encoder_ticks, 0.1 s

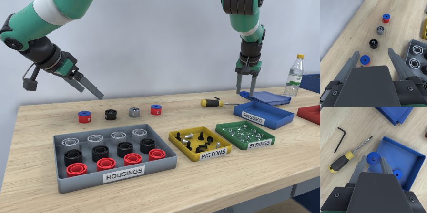R joints 45 1 75 1 -52 -1, 255 -446 85, 30 -27 -91, -69 -72 -1, 38. L joints 51 -25 89 -134 81 64, 173 140 112, 45 -57 -69, -78 -63 1, 80. Torso joints 605. Base. Camera -533 108 328, 91 -25 -34, -23 -97 7
2557,2055,2902,2062,1457,2034,38,2628,1764,3064,521,2967,2773,80,605,0,0,2048

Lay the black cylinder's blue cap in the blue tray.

2643,2072,2869,2047,1458,2051,1,2627,1763,3065,521,2966,2774,80,605,0,0,2048
